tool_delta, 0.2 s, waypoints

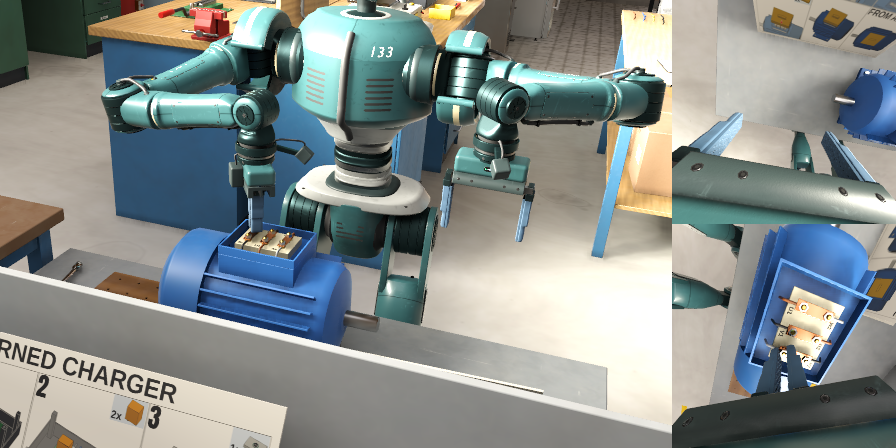R -112 594 1212, 0 100 0, 27 0 -96, 10. L 265 525 1101, -1 100 0, -95 -1 31, 110. Base. Camera 850, 2 44 90, 100 -5 0

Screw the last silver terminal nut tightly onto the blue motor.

R500500500500500524490 L500500500 B500500500
